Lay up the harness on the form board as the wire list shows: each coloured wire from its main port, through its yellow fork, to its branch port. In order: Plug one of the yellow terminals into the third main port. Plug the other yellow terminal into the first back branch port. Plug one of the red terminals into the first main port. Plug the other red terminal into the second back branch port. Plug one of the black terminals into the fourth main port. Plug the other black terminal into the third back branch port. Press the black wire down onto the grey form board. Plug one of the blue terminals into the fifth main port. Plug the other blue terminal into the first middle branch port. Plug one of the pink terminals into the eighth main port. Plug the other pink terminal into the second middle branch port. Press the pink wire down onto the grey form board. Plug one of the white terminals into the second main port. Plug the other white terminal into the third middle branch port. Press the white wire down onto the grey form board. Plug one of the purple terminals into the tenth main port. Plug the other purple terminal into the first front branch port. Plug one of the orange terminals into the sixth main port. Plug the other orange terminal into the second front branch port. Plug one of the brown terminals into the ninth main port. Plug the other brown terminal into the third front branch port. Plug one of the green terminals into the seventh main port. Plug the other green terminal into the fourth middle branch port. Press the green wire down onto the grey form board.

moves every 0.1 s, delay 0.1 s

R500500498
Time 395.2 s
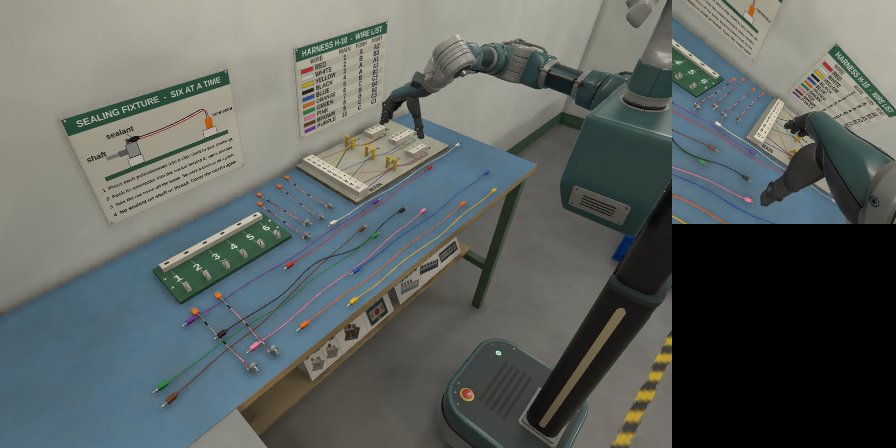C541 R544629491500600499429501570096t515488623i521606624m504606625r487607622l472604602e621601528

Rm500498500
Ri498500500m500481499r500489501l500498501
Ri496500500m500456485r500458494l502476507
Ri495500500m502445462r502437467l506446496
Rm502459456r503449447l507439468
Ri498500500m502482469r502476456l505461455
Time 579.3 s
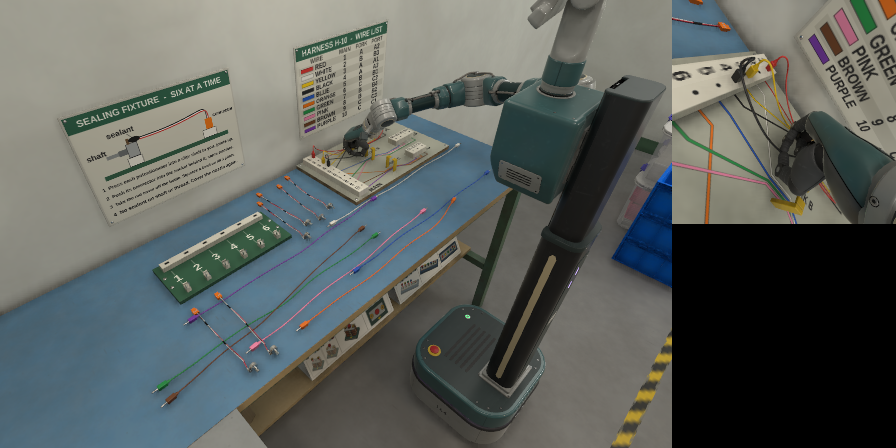C541 R521696572513597518416501554000t518539607i520550608m506544566r490541559l479541553e613636572

R493479504511507492500l500500501
R489482507509508494500m500500501
R486486510506508496500
R484491513504509497500
R484493513503509498500
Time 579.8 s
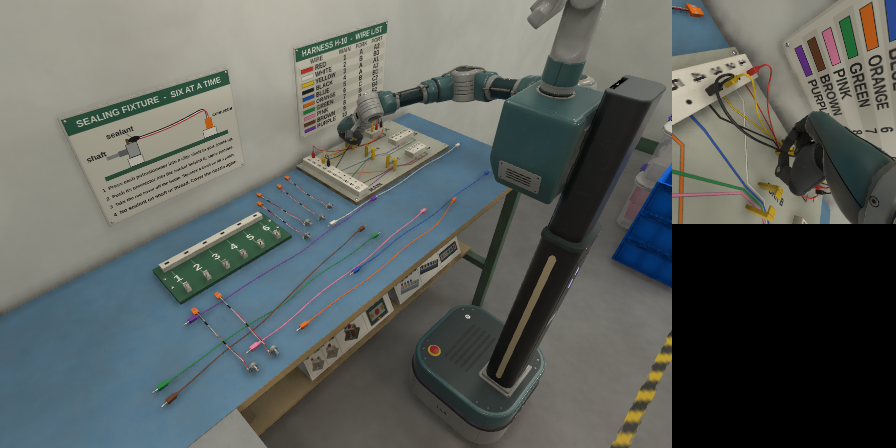C541 R516687576526592529423502564000t517539607i519550608m507544566r490541559l478541553e601631565

R487495510502507499500
hold
hold
Rr499500501
hold
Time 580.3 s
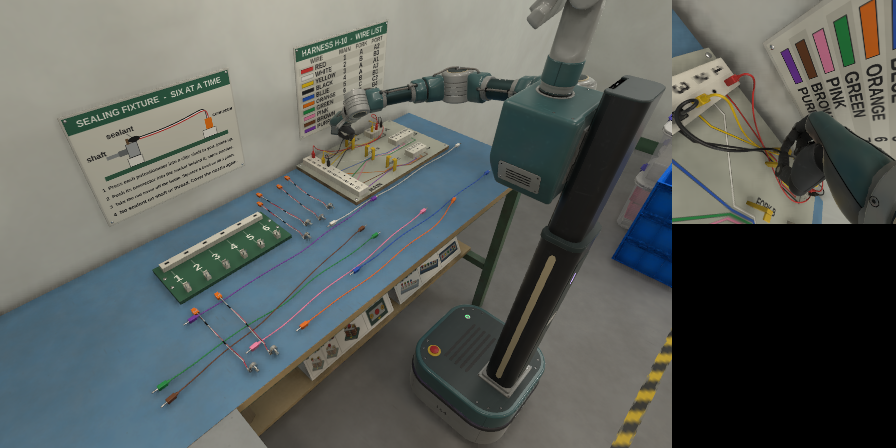C541 R512686580530591529429501570000t517539607i519550608m507544567r490541559l478541553e597630562

hold
R499505500497500503500
R499511502495500505500
R500515502493501506500
R500514501493501507500e509508505
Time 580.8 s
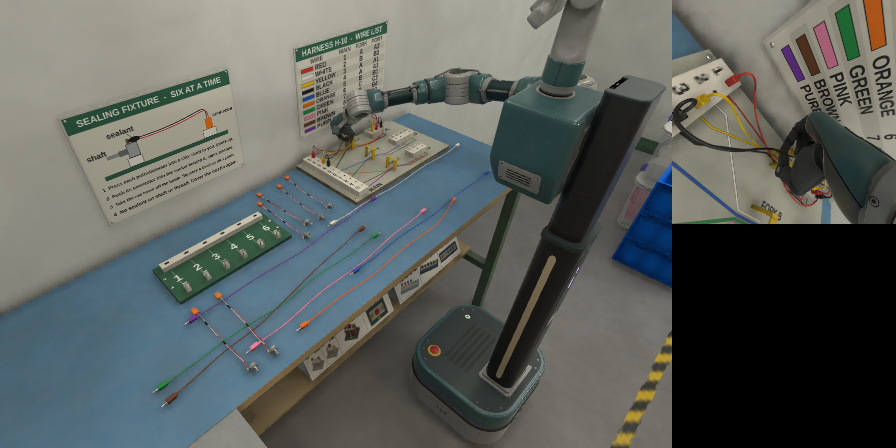C541 R512690581525594523429502570000t517539607i519550608m507544567r490541560l478541554e599633563

R501515500492501507500
R501514499493501507500
R500515499493503508500
R499514499493504507500
R500509500495503505500
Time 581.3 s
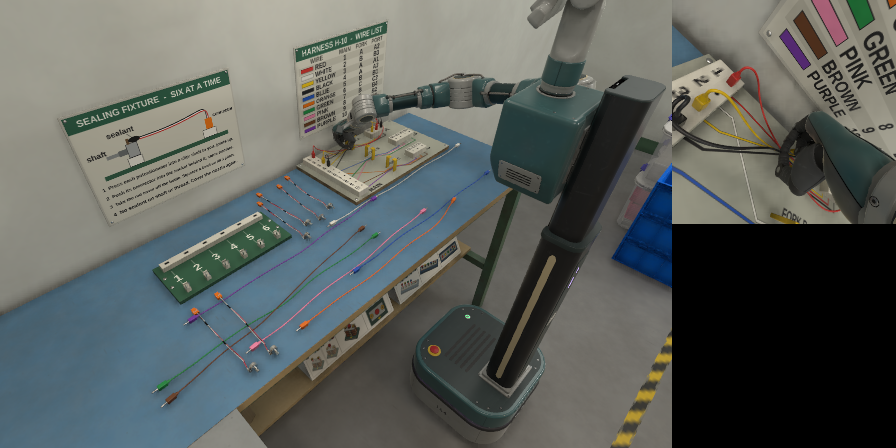C541 R511698580513599511432502573000t517539607i519550608m507544567r490541560l478541554e604638565

hold
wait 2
Rt500501499i500500499m500500502r500500501l501499501
Rt500497500i499506500m500500505r500500502l501499504
Rt501494500i499510500l500500503
Rt501494500i499510500m500501504r500500502l500500503
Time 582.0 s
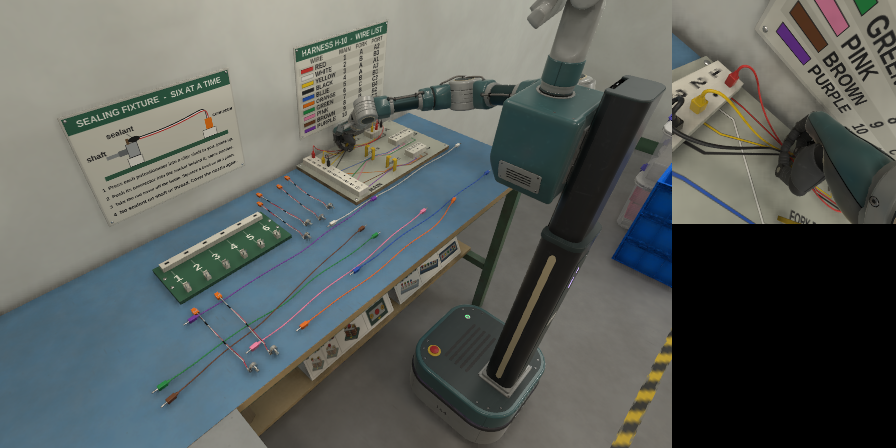C541 R511698580512599509432501573000t517538606i519553608m507544570r490541561l479540556e605639565

Rm500500502r501500503
Rm500500502r501500504
Ri499500500r500500504l500500501
Ri500499500m500500502r500500505
Rr500500505l500499501
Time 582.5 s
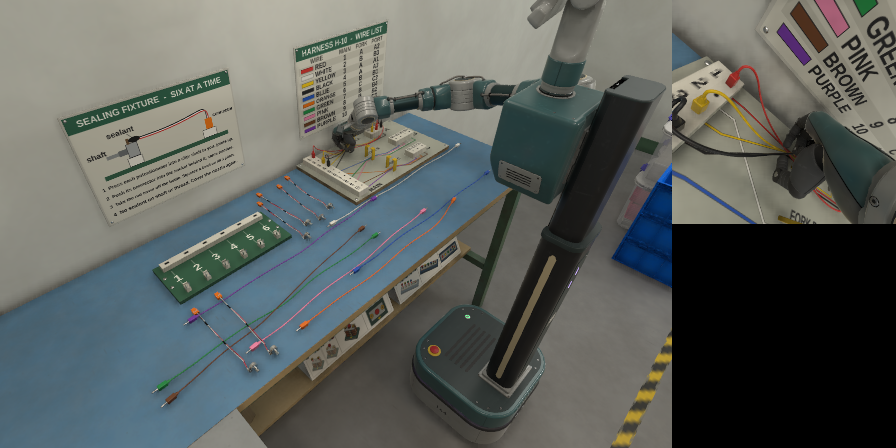C541 R511698580512599509432501573005t518533606i518561608m507544573r490540565l478540558e605639565

R501498500
R501490500l501499501
R501480501
R501472500
R502469497498500502500i500501500r500500498e502486507
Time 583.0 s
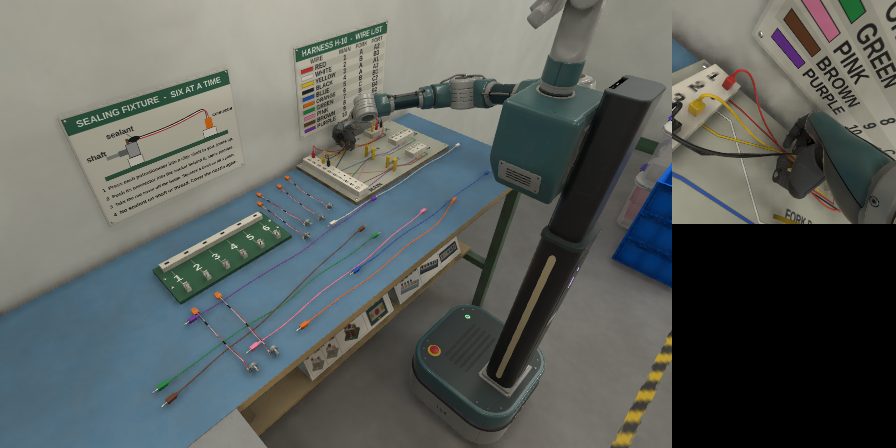C541 R511694581512599509432501574005t518533606i518561608m507544575r490540569l479539560e605636567

R506465495496500504500e511485512
R510463494493500507500t500498500i500502500
R514462492490500510500r500500498
R516464491489501511500t500498500i500502500
R516467491489501511500
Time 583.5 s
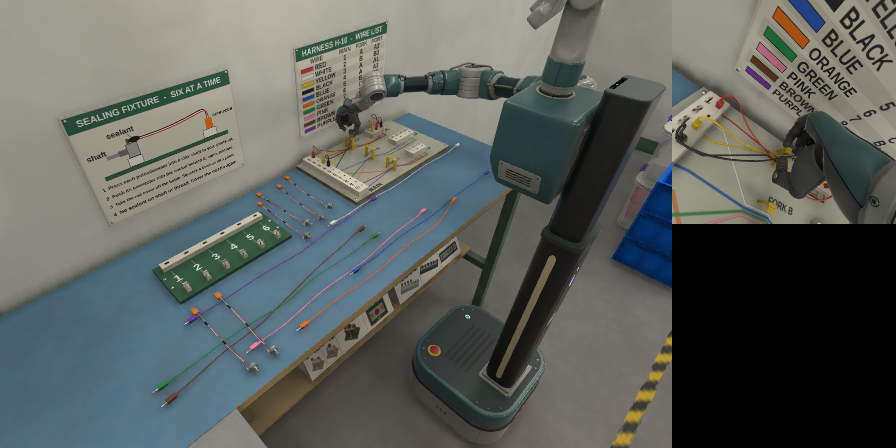C541 R515676578500600498432501574008t518531606i518563608m507544575r490540567l479539560e616631574

R513473492491500509500
R508484495494500505500
R503493497
hold
hold
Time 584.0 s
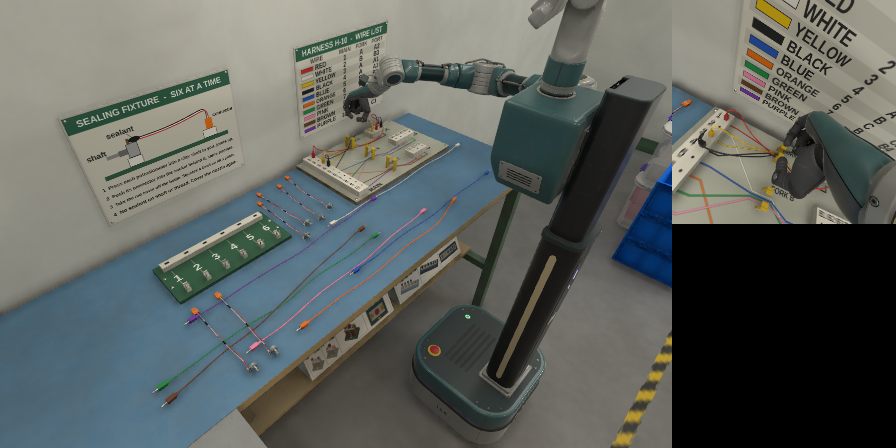C541 R519667575489599488433502574009t518530606i518564608m507544575r490540566l479539560e622631577

hold
R502500481500501501500e500499500
R504501462499503502500
R506502444498505502500
R507502438498507502500
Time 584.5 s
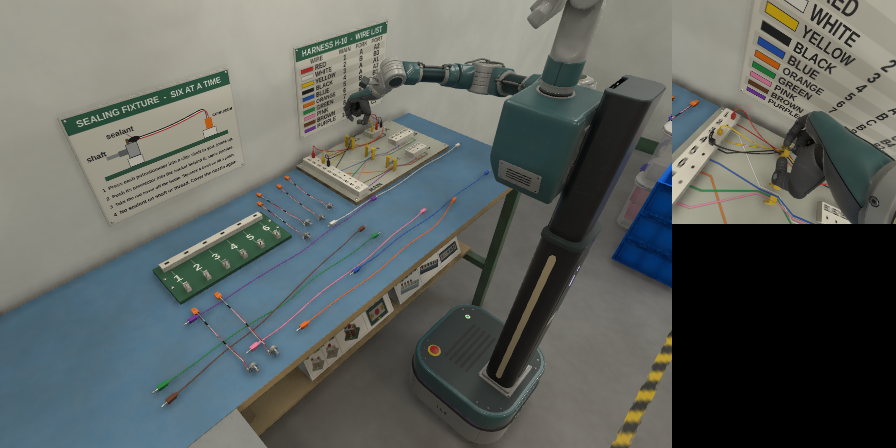C541 R520667566487598487435501576009t518530606i518564608m507544575r490540566l479539560e621632576

R507502434498507502500
R508502434498507502500e477509486
R508502433498506502500e473508483
R508502434498506502500e470509479
R508503433498506502500e467511474
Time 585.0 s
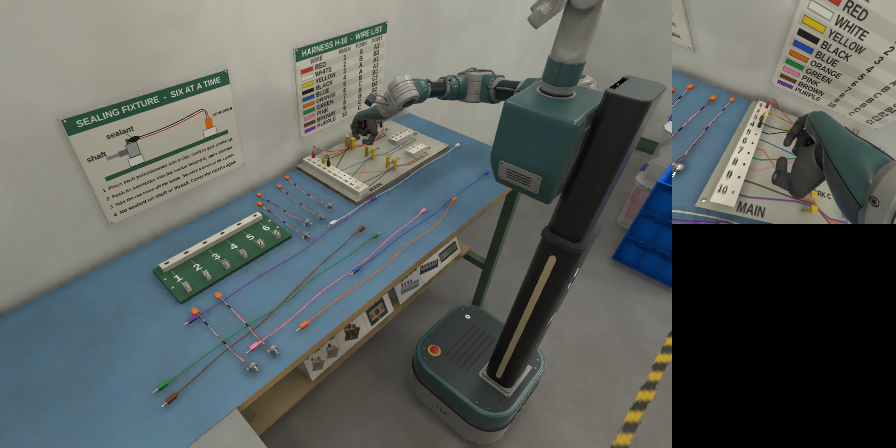C541 R523668533481597486444501583009t518530606i518564608m507544575r490540566l479539560e608637568

R507502435498507502500e465503472
R507502441498506502500e467490476
R506501452498505502500e471482479
R504501471e483486488
Re493493495
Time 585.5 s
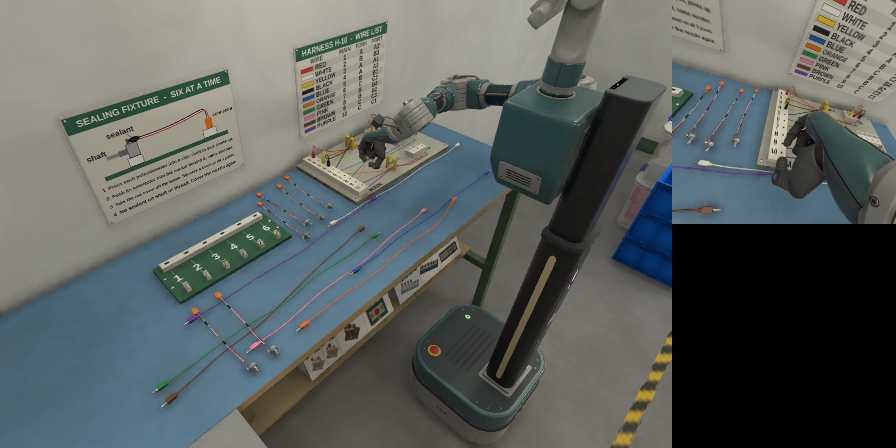C541 R526669505475596486453501588009t518530606i518564608m507544575r490540566l479539560e593634557

hold
hold
hold
B497502504
B491507517
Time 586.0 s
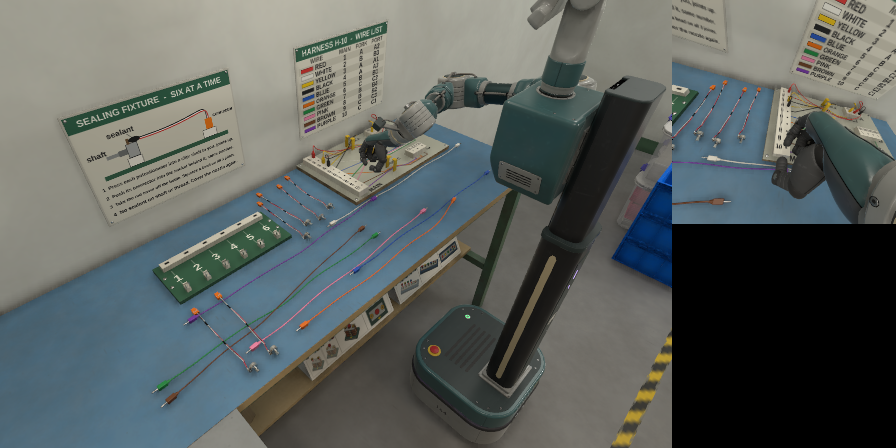C541 R526669504475596486453501588009t518530606i518564608m507544575r490540566l479539560e593633557

B481515536
B472521554
B466525565
B464526568
B466525564
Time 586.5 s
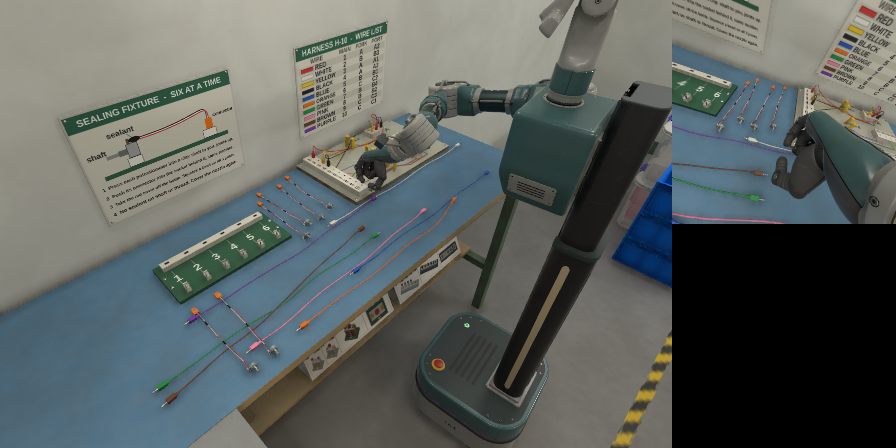C541 R522669472478596482440501580009t518530606i518564608m507544575r490540566l479539560e578633531

B471521554
B480515539
B491507520
hold
hold
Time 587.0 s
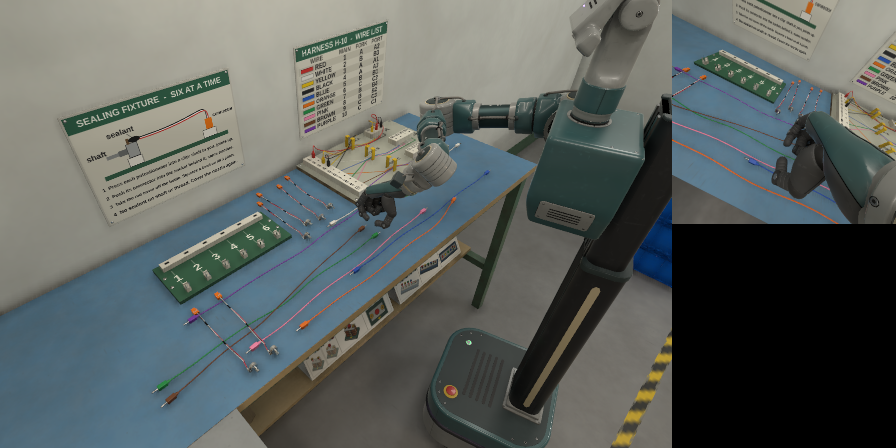C541 R523669442481596480429501571009t518530606i518564608m507544575r490540566l479539560e572633514

hold
hold
hold
R501500498
hold
